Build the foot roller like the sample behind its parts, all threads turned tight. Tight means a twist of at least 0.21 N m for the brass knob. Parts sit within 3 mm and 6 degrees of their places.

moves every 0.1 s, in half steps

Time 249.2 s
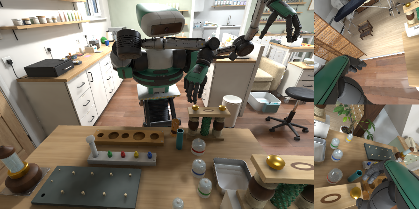C531 R538576394500600500434500425041t515519625i524575625m506575626r490540566l479539559e471523410 L623523423500600500456500590096t515512623i521394624m504394625r487393622l472396602e627542492

hold
hold
B498503499
B496508496
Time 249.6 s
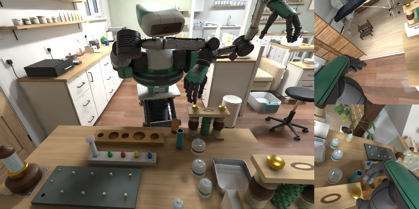C531 R538576394501600500434501425041t515519625i524575625m506575626r490540566l479539559e471523410 L623523423500600501456500590096t515512623i521394624m504394625r487393622l472396602e628542492

B493514493
B490520490
B487526488
B484531486
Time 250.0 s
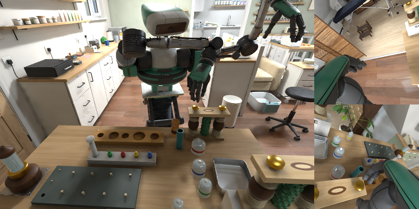C531 R543576399501600500432500427041t515519625i524575625m506575626r490540566l479539559e475523416 L629523425500600500459500591096t515512623i521394624m504394625r487393622l472396602e635542494

B482535484
B481538482
B480541481
B479542481
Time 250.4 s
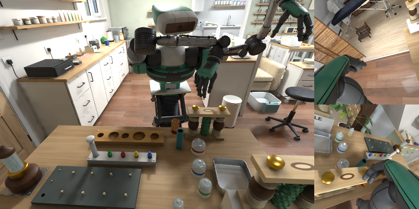C531 R553576407501600500428500430041t515519625i524575625m506575626r490540566l479539559e486523427 L640523429500600500464500593096t515512623i521394624m504394625r487393622l472396602e649542497

B478543480
B479543480
B479543480
B480541481
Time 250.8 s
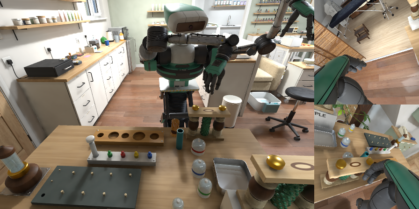C531 R564576416500600500425500434041t515519625i524575625m506575626r490540566l479539559e498523439 L653523433500600500469500595096t515512623i521394624m504394625r487393622l472396602e665542500

B481538482
B483534484
B485529487
B487524489
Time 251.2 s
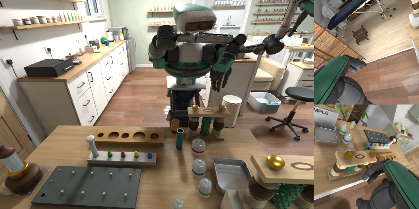C531 R573576421500600500422500437041t515519625i524575625m506575626r490540566l479539559e509523448 L662523435500600500473500596096t515512623i521394624m504394625r487393622l472396602e678542501

B490519491
B493514493
B497507496
hold
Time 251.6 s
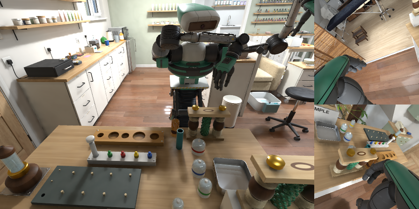C531 R577576424500600500421500439041t515519625i524575625m506575626r490540566l479539559e514523452 L667523435500600500475500597096t515512623i521394624m504394625r487393622l472396602e684542502

hold
hold
hold
hold
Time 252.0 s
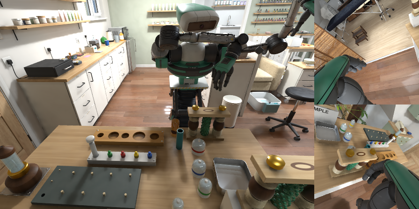C531 R576576423501600500421500439041t515519625i524575625m506575626r490540566l479539559e513523452 L665523435500600500475500597096t515512623i521394624m504394625r487393622l472396602e684542501

hold
hold
hold
hold
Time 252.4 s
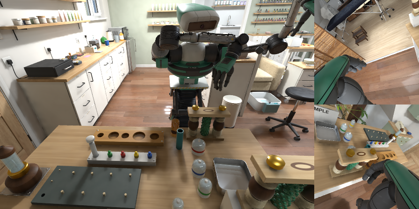C531 R576576423501600500421500439041t515519625i524575625m506575626r490540566l479539559e514523452 L666523435500600500475500597096t515512623i521394624m504394625r487393622l472396602e684542502

Lr500502500
Li501500500m501500500r500520501l501508504
Li502500500r501551487l503537506
Li502500500m502500500r502562457l507561486
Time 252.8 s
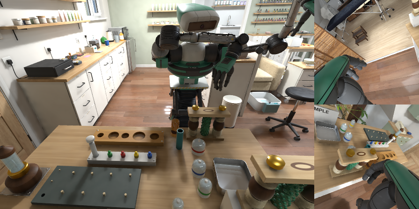C531 R576576423500600500421500439041t515519625i524575625m506575626r490540566l479539559e514523452 L666523435500600500475500597096t515512623i522395624m505394625r488433616l474421609e684542502

Lr502541448l506553460
Lr502515463l505526456
Lr501501487l501503474
Ll500500492
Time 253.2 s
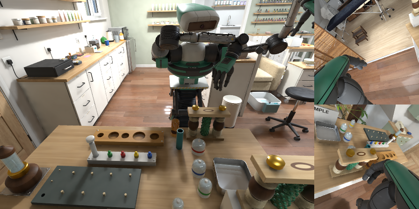C531 R576576423500600500421500439041t515519625i524575625m506575626r490540566l479539559e514523452 L666523435500600500475500597096t515512623i523394624m506394625r490460570l479461564e684542502

Rt500502500i500498500m500499500 L498500498t500498501i501506501m500503500r500499496l500499495
R496498499500494500500t500505499m500497499 L485508494501502504500t500495501i501508501m500505500l500500496
R491498495500486500500t500501500i500499500m500499500 L470516488499502506500t500496501i500507501m500505500
R487498490500476500500 L451530478498504512500t500494501m500505500
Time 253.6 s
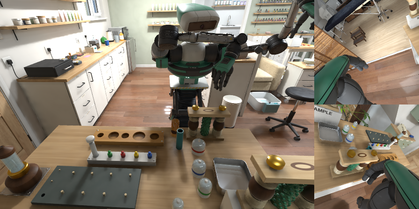C531 R575576423500600500425500434037t515521624i524573625m506573625r490540566l479539559e512523452 L662525433497600500476499597092t515508624i524403626m506399625r490460566l479461560e684543501

R484500486500468500500e462482505 L438540470498506514500t500495500m500505500
R482500484500464500500e457474510 L425548463498508518500t500494501i500502500m500502500
R480500484500462500500e453480508 L420552460499508520500t500483502i500509501m500508500r500500498l500500498
R480500484500462500500 L418554460499508520500t500496501i500501500m500502500r499500500l500500499
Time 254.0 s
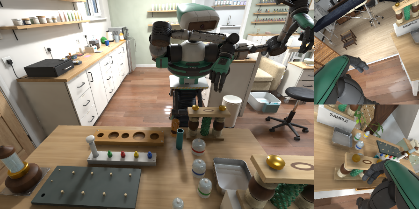C531 R571576420500600500444500417038t515520625i524573625m506573626r490540566l479539559e504519453 L646535426484599500481497598074t515496626i524408626m506406625r490460565l479461559e684545501

R480500484500460500500 L416556460497508521500t500503499i500498499r500500501l500500501
R480500484500460500500 L416556458497508521500i500495499m500497500r500500501l500500501
R478500485498460500500 L416556460497508523500
R478500485498462500500 L416554460497508521500
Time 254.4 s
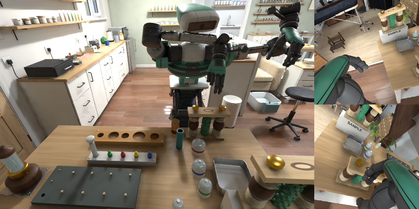C531 R567576416500600500470500405038t515520625i524573625m506573626r490540566l479539559e492521453 L628547418470595500487496599083t515502624i524404625m506404625r490460566l478461560e684546499

R480500484500462500500 L416556460497508521500t500501500
R480502484500462500500 L416556458497508521500
R480502484500460500500 L418556458497508523500
R480500484500462500500 L418556458497508521500
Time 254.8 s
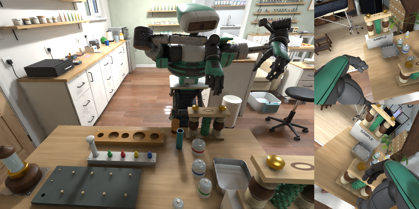C531 R563577413500600500497500400038t515520625i524573625m506573626r490540566l479539559e481524454 L610558410457590501493496600084t515503624i524404625m506403625r490460566l478461560e683545495

R480500482500462500500 L416556458497508521500
R478502485500462500500 L416556458497508521500
R478502485500460500500 L416556458497508523500
R478500485500460500500 L416556458497508521500
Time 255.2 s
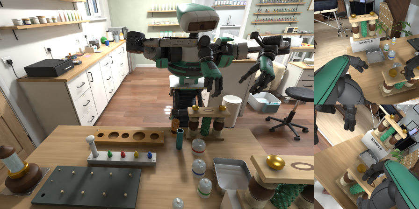C531 R559577410500600500525500403038t515520625i524573625m506573626r490540566l479539559e471529456 L593569403444583503500497600084t515503624i524404625m506403625r490460566l478461560e680544487

R480500484500460500500 L416556458497508521500
R480502484500462500500 L418554458497508521500
R480502484500462500500 L422552462497506521500
R480502484500462500500 L435548468496506519500
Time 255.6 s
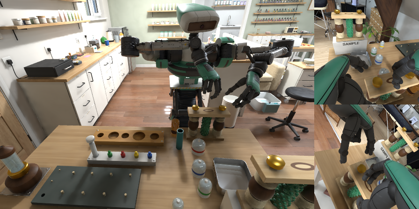C531 R555577407500600500550500414038t515520625i524573625m506573626r490540566l479539559e464534458 L576580395434575505506498600084t515503624i524404625m506403625r490460566l478461560e675544475

R480502484500460500500 L448544474496506515500
R478502485500460500500 L465544480497504510500
R478500485500460500500 L478544489
R480502486500462500500e486518504 L489538493e490502487
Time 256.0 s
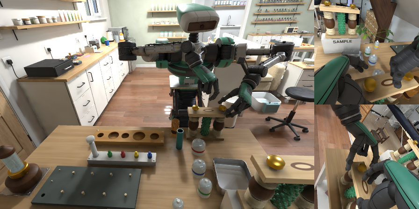C531 R551578404501600500572500431038t515520625i524573625m506573626r490540566l479539559e459540459 L569589392429570506508500600084t515503624i524404625m506403625r490460566l478461560e671547468

R480502486500462500500e492516501 L496528499e495500495
R480502484500460500500e496518499 L500514500
R480502484500460502500
R480502484500460502500
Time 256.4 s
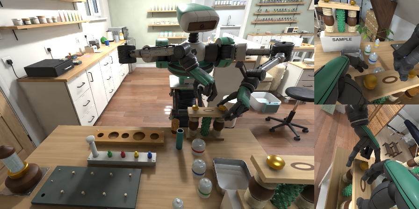C531 R547578401500600500588500453038t515520625i524573625m506573626r490540566l479539559e458543459 L569592392429570506508500600084t515503624i524404625m506403625r490460566l478461560e670547467

R482502486500460500500
R480502486500460500500
R480502486500460500500 L500500500
R480502486500462500500
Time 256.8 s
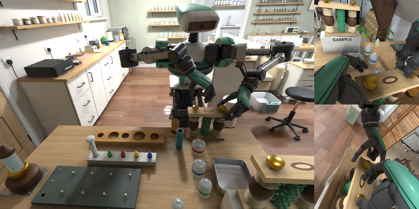C531 R543578398501600500598500480038t515520625i524573625m506573626r490540566l479539559e460547457 L569592392429570506508500600084t515503624i524404625m506403625r490460566l478461560e670547467

R482502486500462500500
R482502486500464500500
R484502488500466502500
R487502490500472502500e521496489
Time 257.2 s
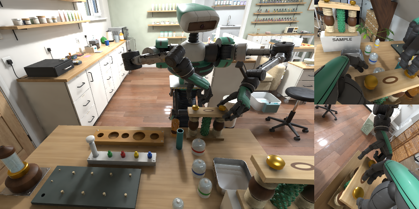C531 R539579395500600500600500505038t515520625i524573625m506573626r490540566l479539559e465550454 L569592392429571506508500600084t515503624i524404625m506403625r490460566l478461560e670547467

R491500493500480500500
R494498497500490500500
hold
hold
